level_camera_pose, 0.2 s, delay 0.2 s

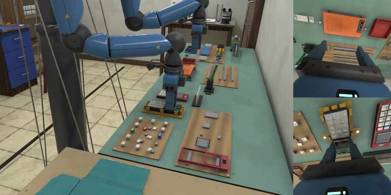R 98 408 827, 1 100 0, 31 0 95, 43. L 256 303 1244, 0 100 0, 36 0 93, 94. Base. Camera 440, 1 42 91, 100 -2 0
R525602457501600500531500595043 L564576561500600500536500593094 B500500500

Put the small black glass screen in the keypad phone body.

R525602457500600499531500595058
